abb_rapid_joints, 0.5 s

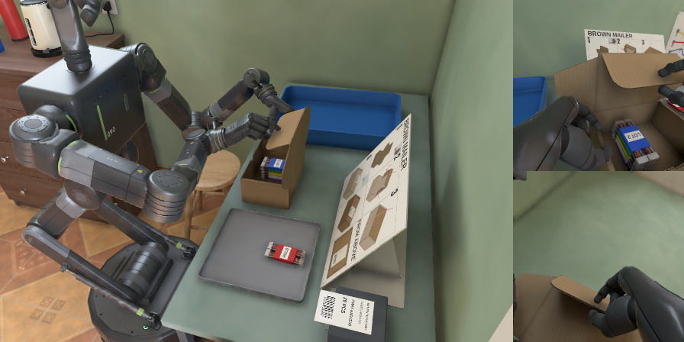R joints 78 3 -105 103 -37 -95 106, 503 134 976, 90 26 -35, 36 0 93, 3, tips 15 36 124, 15 64 126, 7 44 65, -10 42 57, -21 41 52. L joints 22 16 19 111 56 -87 13, 497 246 888, 11 -67 -73, -99 0 -14, 15, tips 16 -25 124, 15 -68 125, 6 -44 74, -10 -40 66, -21 -39 60. Torso joints 238. Base. Camera 770 -780 1617, -26 73 -63, 95 30 -5
T_ROB_R: MoveAbsJ [78.0,3.4,-105.5,103.2,-36.5,-94.9,106.4], vmax, fine, tool0;
T_ROB_R: g_MoveTo 3.4;
T_ROB_R: Set_thumb [15.1,35.6,123.6];
T_ROB_R: Set_index [15.2,63.8,125.7];
T_ROB_R: Set_middle [6.6,44.1,64.6];
T_ROB_R: Set_ring [-9.8,41.9,57.4];
T_ROB_R: Set_little [-21.4,40.6,52.3];
T_ROB_L: MoveAbsJ [22.1,15.9,19.2,110.8,55.9,-87.1,13.2], vmax, fine, tool0;
T_ROB_L: g_MoveTo 15.4;
T_ROB_L: Set_thumb [15.7,-25.2,124.2];
T_ROB_L: Set_index [15.2,-67.8,125.5];
T_ROB_L: Set_middle [6.3,-43.5,74.2];
T_ROB_L: Set_ring [-9.9,-40.4,65.9];
T_ROB_L: Set_little [-21.4,-39.3,59.8];
Set_torso [238.3];
Set_base [0.0,0.0,0.0];

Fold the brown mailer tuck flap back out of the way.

T_ROB_R: MoveAbsJ [76.6,3.6,-100.3,108.5,-30.0,-96.2,100.9], vmax, fine, tool0;
T_ROB_R: g_MoveTo 17.6;
T_ROB_R: Set_thumb [15.1,25.0,124.5];
T_ROB_R: Set_index [14.5,71.0,124.6];
T_ROB_R: Set_middle [6.6,43.5,73.7];
T_ROB_R: Set_ring [-9.8,40.6,64.3];
T_ROB_R: Set_little [-21.4,39.1,58.7];
T_ROB_L: MoveAbsJ [22.0,16.1,19.4,110.7,56.1,-87.3,12.9], vmax, fine, tool0;
T_ROB_L: g_MoveTo 21.9;
T_ROB_L: Set_thumb [8.8,-18.8,124.5];
T_ROB_L: Set_index [14.4,-67.9,125.7];
T_ROB_L: Set_middle [6.2,-43.5,74.0];
T_ROB_L: Set_little [-21.1,-39.3,59.9];
